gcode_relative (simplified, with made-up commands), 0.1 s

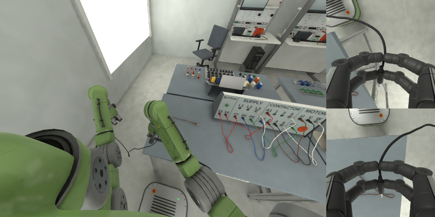R 364 115 1080, 1 -1 -100, 4 100 -1, 0, tips 19 -9 129, 18 5 129, -18 11 130, -18 -12 131. L 415 432 1049, 0 -1 -100, 32 95 -1, 0, tips 18 11 129, 18 -3 130, -18 -10 132, -18 12 132. Base. Head 14 50. Camera 107 21 1668, 62 16 -77, 25 -97 0

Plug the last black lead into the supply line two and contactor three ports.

T1 G91 G1 X-0.2 Y0.8 Z0.3 A0.1 B0.0 C0.2 S0.0
T2 G91 G1 X-13.4 Y21.4 Z8.3 A0.0 B0.0 C4.4 S0.0
